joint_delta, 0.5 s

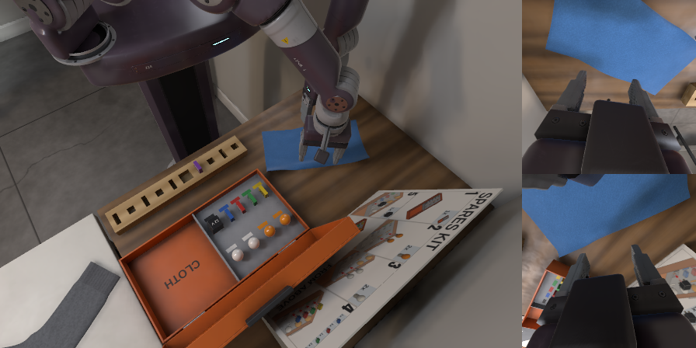R joints -45 66 7 63 0 43 -100, 429 179 81, 0 0 -100, 58 81 0, 72. L joints 15 31 34 117 -4 -3 -17, 320 256 80, 1 0 -100, -10 -100 0, 72. Torso joints 831. Base. Camera 698 -140 710, -41 24 -88, 50 87 0

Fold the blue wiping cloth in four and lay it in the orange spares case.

R474519478480501525381500 L472478512519488493396500 T497 B500500500
